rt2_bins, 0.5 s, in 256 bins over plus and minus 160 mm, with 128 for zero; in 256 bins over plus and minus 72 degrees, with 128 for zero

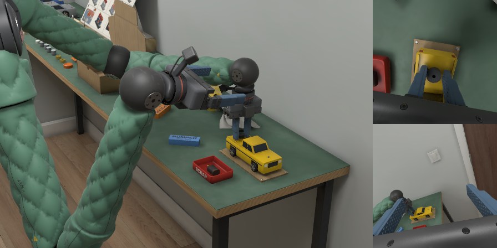R 537 -464 442, 92 33 -20, 29 -93 -21, 110. L 793 -10 67, -1 0 -100, 99 14 -1, 28. Base. Camera 71 -1605 935, 29 85 -43, 95 -32 0

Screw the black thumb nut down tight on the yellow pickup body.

0 128 128 128 128 128 128 0 128 128 128 129 128 117 228 128 128 128
